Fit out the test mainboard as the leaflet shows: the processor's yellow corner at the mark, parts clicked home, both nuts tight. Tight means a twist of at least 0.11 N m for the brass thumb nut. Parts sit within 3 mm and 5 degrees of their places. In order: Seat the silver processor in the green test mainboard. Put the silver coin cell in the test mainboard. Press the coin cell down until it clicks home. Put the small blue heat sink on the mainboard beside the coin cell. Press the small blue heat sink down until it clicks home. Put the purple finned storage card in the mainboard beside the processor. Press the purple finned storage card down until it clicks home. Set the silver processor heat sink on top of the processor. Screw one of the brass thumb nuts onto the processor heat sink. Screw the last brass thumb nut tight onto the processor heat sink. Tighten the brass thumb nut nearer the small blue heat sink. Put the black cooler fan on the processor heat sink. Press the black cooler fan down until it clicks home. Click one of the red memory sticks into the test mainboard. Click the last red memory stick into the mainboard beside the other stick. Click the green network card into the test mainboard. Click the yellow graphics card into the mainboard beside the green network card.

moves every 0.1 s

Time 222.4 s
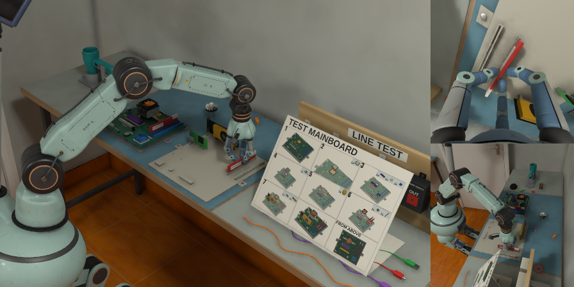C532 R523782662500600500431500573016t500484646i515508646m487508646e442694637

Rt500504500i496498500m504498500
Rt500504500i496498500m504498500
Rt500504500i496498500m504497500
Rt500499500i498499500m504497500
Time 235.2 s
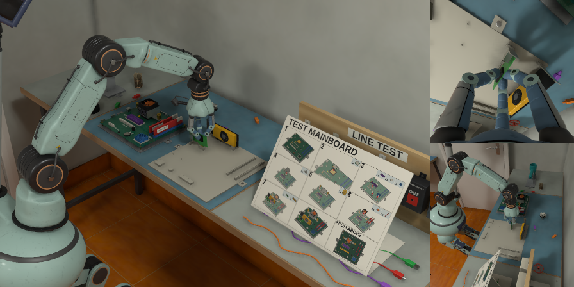C532 R488775691500600500572500570003t500488647i507505646m494505646e422680644

R479474509505500494500
R465479513509500489500
R460484514513500486500
R461489513516500484500
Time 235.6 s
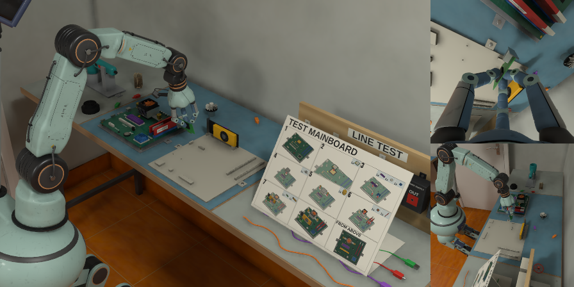C532 R475767697517597515570477568003t500488647i507505646m494505646e406669637

R461492514517500485500
R458493516517499488500
R452494519513499495500
R446495522508499501500
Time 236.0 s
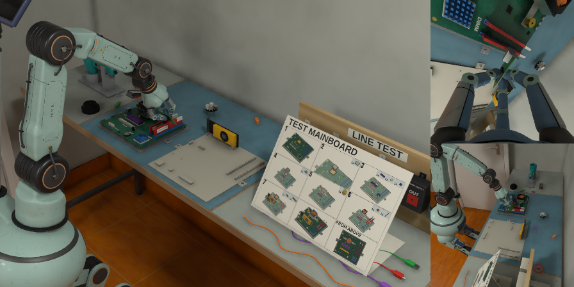C532 R455763705530589535565454561003t500488647i507505646m494505646e391662625

R443496525505498505500
R443498525503498507500
R446499524497498509500
R450501523491498512500
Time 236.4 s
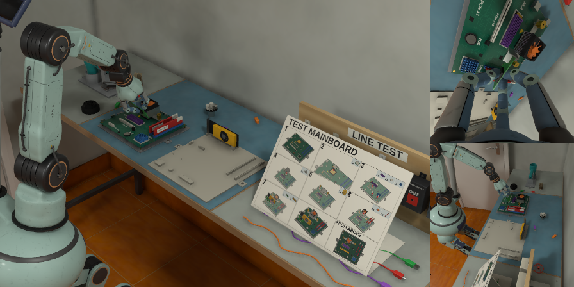C532 R431762715520591536568461562003t500488647i507505646m494505646e388661622

R458503522485499513500
R462503520481500513500
R464505519480500511500
R465508517482499509500
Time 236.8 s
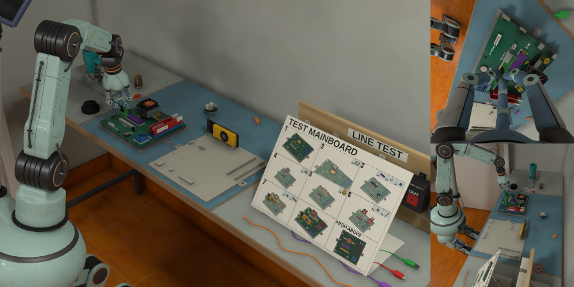C532 R414765723505599510572490569003t500488647i507505646m494505646e392665636

R469513515487499506500
R475517512493500503500
R486516507497500501500
R495513502
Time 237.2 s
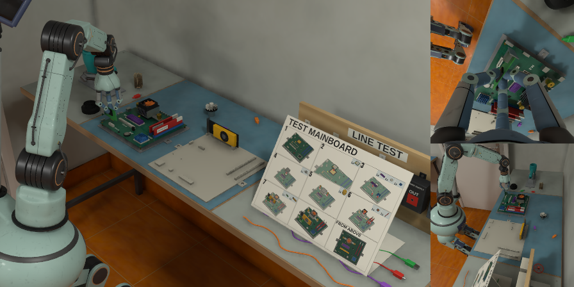C532 R405771726501600500572500570003t500488647i507505646m494505646e393670648

R500508500
hold
R500501500
hold
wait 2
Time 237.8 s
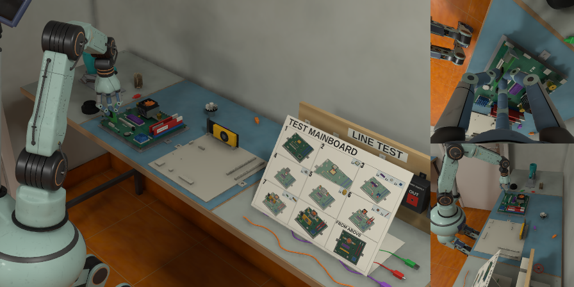C532 R405773726501600500572499570003t500488647i507505646m494505646e393670648

R500501500500500502500
R499502499500501505500
R499503499499501505500
R499504499
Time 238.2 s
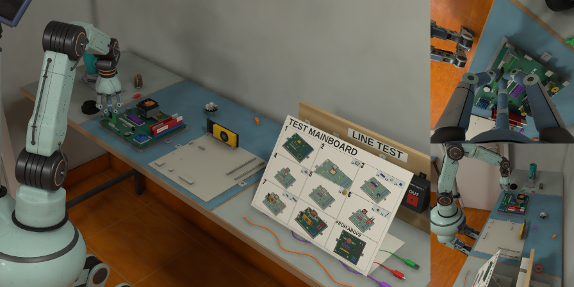C532 R405774726495600500572503569003t500488647i507505646m494505646e394671649

R500504500500500501500
R500504500
R500504500
R500503500
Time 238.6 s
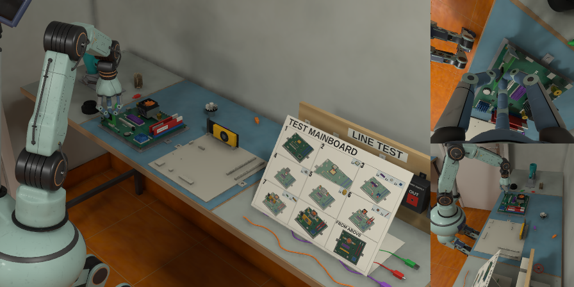C532 R404775726495600500572504569003t500488647i507505646m494505646e394671650

hold
R500501500
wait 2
R500503500t500519489i480487484m520487484
R500506500t500531477i467479466m533479465
R500508500t500538468i461476451m539476450
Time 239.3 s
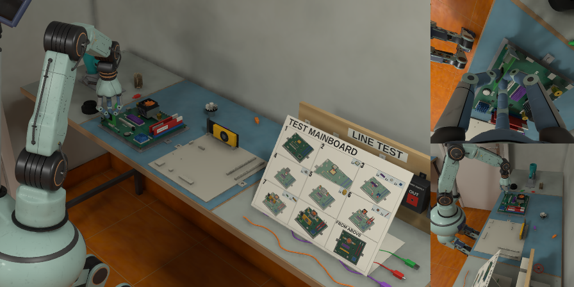C532 R404776726495600500572504569001t500489646i506505645m495505645e394671650

R499510500i461476452
R499512499
R499513499m538475452
R499514499
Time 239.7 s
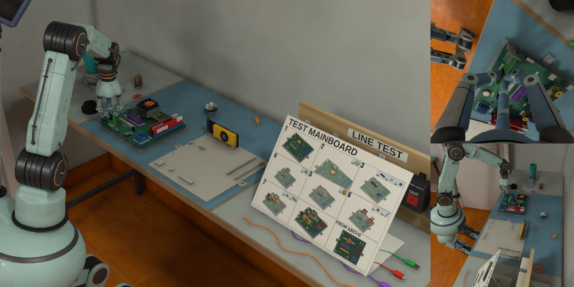C532 R404777726495600501572503569000t500491644i505506644m496506644e394671650

R499515500t500535471
hold
R500516500
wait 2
R499509500t500520488i476484481m524484480
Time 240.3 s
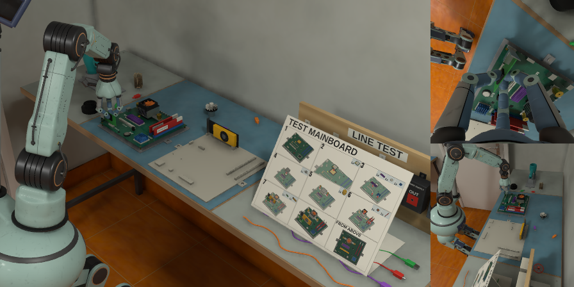C532 R404777726495600501572503569000t500491644i505506644m496506644e394671650

R499503500t500499500i499500500m501500500
R500502501t500498500i502501500m499501500
R501501501t500496500i503502500m497502500
R501499501
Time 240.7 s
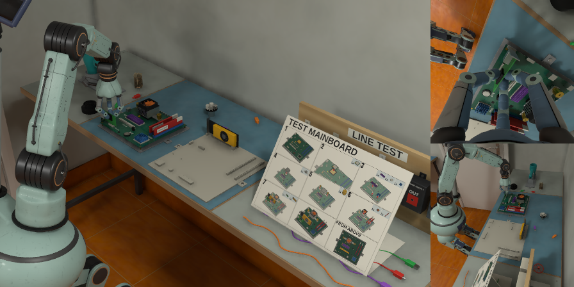C532 R404777726495600500572504569007t500487645i508508645m493508645e394671650

R500497501
R500497500
hold
hold
Rt500500501i503500501m496501501
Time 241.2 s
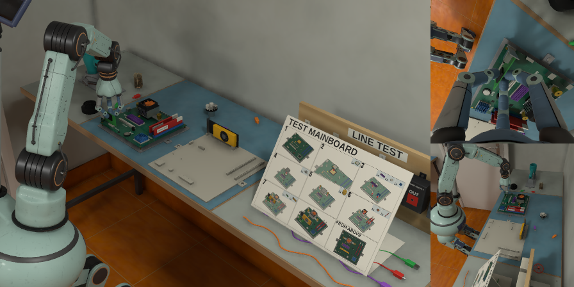C532 R404776726495600500572504569008t500486645i508508645m492508645e394671650

R501498500t500493501i509503501m490503501
R506489499t500490501i512504501m488504501
R513480496502500499500t500491501i510504501
R525476492507500496500m494502501
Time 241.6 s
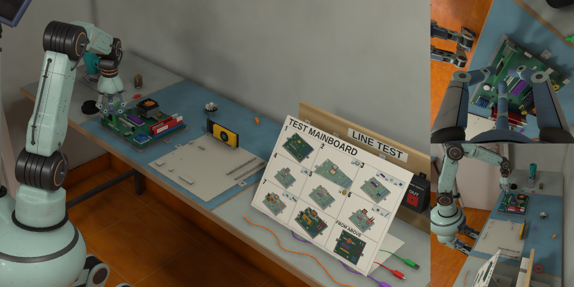C532 R407771726495600501572503569028t500477646i518511646m482512646e394670647

R536478488512500493500
R540483487515500491500
R540488487518501488500
R539491487518501486500
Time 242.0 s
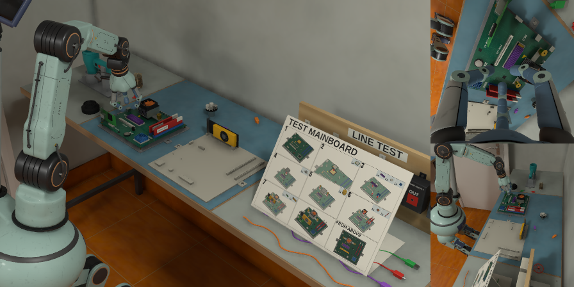C532 R422764722506598519572483568032t500476646i521512646m479512647e392664632

R540493487516501486500
R547494487511501488500
R554495485506501489500
R558496484501502491500
